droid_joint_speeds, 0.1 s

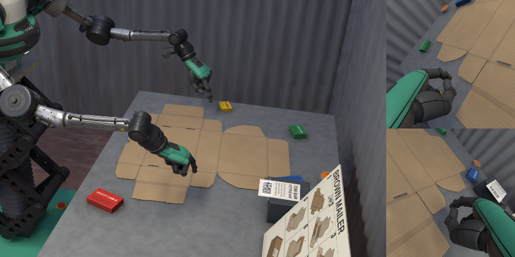R joints 57 28 -32 49 60 -59 -31, 672 -292 851, 0 1 -100, 88 47 0, 0, tips 33 78 94, 29 110 121, 5 40 64, -10 38 59, -22 37 54. L joints 46 26 -29 70 43 -63 -8, 645 223 853, 0 1 -100, -93 37 0, 0, tips 33 -78 94, 29 -110 121, 6 -40 64, -10 -38 59, -22 -38 54. Torso joints 281. Base. Camera 899 -1416 1727, -14 84 -53, 98 19 4

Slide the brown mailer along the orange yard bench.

[-0.04, -0.17, 0.03, -0.46, 0.09, 0.26, -0.40, 1.00, 0.000, 0.000, 0.000, 0.000, 0.000, 0.000, 0.000, 0.000, 0.000, 0.000, 0.000, 0.000, 0.000, 0.000, 0.000, -0.16, -0.08, -0.04, -0.11, -0.11, 0.25, 0.03, 1.00, 0.000, 0.000, 0.000, 0.000, 0.000, 0.000, 0.000, 0.000, 0.000, 0.000, 0.000, 0.000, 0.000, 0.000, 0.000, 0.000, 0.000, 0.000, 0.00]
